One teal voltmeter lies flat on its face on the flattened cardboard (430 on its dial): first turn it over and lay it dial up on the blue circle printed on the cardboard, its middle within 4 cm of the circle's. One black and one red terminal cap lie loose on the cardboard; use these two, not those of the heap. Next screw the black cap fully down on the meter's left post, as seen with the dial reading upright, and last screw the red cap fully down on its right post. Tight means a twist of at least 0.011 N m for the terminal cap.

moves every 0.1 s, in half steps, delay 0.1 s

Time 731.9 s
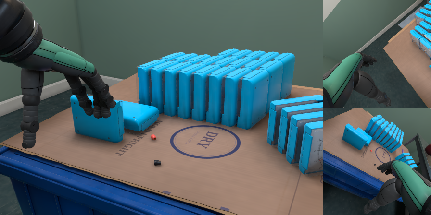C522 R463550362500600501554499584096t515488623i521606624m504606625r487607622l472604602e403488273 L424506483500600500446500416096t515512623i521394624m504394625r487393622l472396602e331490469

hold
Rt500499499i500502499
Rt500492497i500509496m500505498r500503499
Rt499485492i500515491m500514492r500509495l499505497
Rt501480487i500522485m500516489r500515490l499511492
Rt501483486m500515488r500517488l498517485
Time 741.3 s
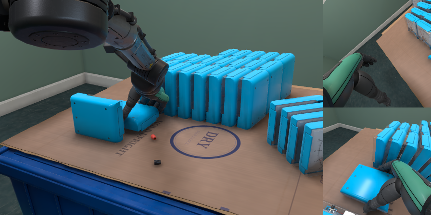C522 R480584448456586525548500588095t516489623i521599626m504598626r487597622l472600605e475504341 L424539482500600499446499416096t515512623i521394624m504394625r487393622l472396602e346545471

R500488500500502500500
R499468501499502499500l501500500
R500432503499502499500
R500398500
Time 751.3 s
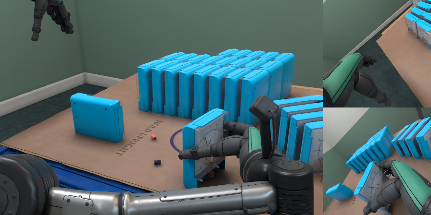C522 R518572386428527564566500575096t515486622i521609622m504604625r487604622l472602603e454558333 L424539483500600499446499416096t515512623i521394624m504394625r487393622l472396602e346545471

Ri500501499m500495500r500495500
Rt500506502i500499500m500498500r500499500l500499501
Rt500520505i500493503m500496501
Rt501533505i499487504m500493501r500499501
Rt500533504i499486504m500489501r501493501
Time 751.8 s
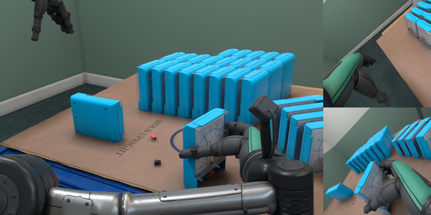C522 R518571386428527564566500575096t516493624i521609622m504604625r487604621l472601604e454558333 L424539482500600499446499416096t515512623i521394624m504394625r487393622l472396602e346545471

Rt500529503i499484504m500487501r501492502
Rm500486501
Rr500492502
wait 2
R499472516487504496500
R498448531473510488500t498526502r501493501
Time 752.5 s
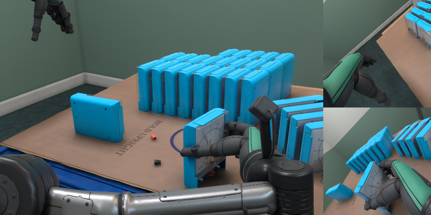C522 R518570387429529564567501574096t516494624i520607622m503603626r487603622l472601604e454559332 L424539483500600499446499416096t515512623i521394624m504394625r487393622l472396602e346545471

R497446544461514480500
R497466550457516476500
R499482554454516473500
R499492554453516472500
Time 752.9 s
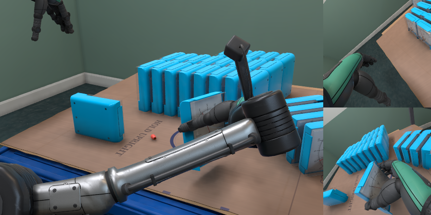C522 R518564397442558557575510565096t515494624i520607623m503603626r487603622l472601604e452557326 L424539482500600499446499416096t515512623i521394624m504394625r487393622l472396602e346545471

R499498554453518472500
R499504554453518471500
R499508554453518472500
R500514555451518473500e541434495
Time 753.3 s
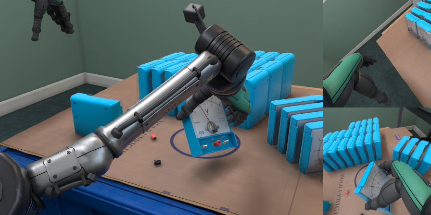C522 R518565406460582541584514553096t515494624i520607623m503603626r487603622l472601604e456549323 L424539482500600499446499416096t515512623i521394624m504394625r487393622l472396602e346545471

R500520558451518473500
R500524555453516472500e552434530
R504528548454518473500e542476557
R505532547455518474500e532516583
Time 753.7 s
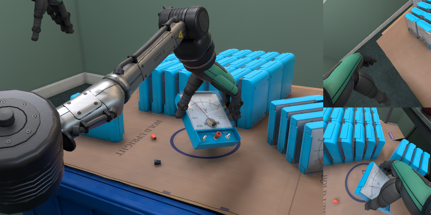C522 R519571416482597513591512539096t515494624i521607622m503603626r487603622l472601604e466537329 L424539483500600499446499416096t515512623i521394624m504394625r487393622l472396602e346545471

R506538549454518473500e521538603
R503542552454516473500
R500546544464512477500
R499548530474508484500
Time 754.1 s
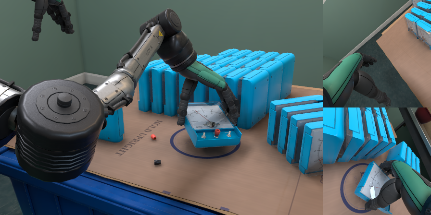C522 R521579425500599483597504524096t515494624i521607622m503603626r487603622l472601604e468545349 L424539482500600499446499416096t515512623i521394624m504394625r487393622l472396602e346545471

R500534514486504492500t498524502i501486503m501487500r500492501
hold
hold
R497498500t499526503i500489503
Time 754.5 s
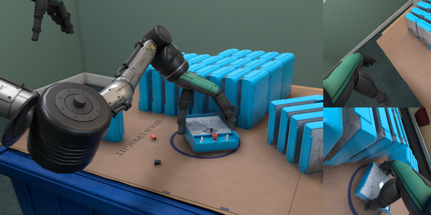C522 R521585428505596474598501522095t514493624i521604623m504602625r487602622l472601604e467547353 L424539483500600499446499416096t515512623i521394624m504394625r487393622l472396602e346545472

hold
hold
R500502500
R499506499
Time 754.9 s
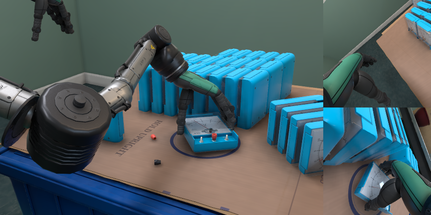C522 R521585428505597474598501522096t514493624i521605623m504602625r487602622l472601604e467547354 L424539483500600499446499416096t515512623i521394624m504394625r487393622l472396602e346545471

R500508497
R500510497501502499500
R500498500500500500500
hold
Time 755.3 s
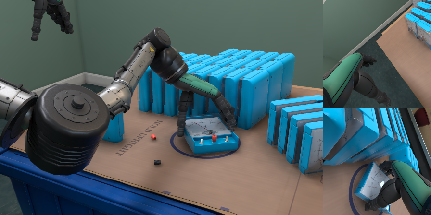C522 R521586428506597475598499522096t514493624i521605623m504602625r487602622l472601604e467547353 L424539482500600499446499416096t515512623i521394624m504394625r487393622l472396602e346545471

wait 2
R499498499
hold
Rt499513503i500494502m500494501r500496501
R499498499500502500500t500499500i500500501m500499500r500499500
Ri500501500m500501500r500501500l500501500
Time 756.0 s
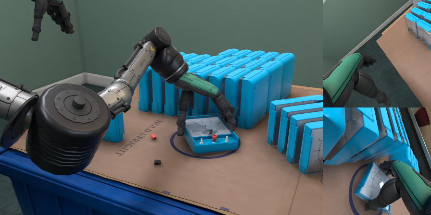C522 R521586428505597475598500522096t514491624i521606623m504602626r487603622l472601604e467547353 L424539483500600499446499416096t515512623i521394624m504394625r487393622l472396602e346545471

Rt500501500i500500499m500502500r500502500l500502499
Rt500501500i500500498m500502500r500503500
Rt500499500i500502498m500503500r500503500l500503498
Rt500493497i500507496m500505498r500505498l500504498
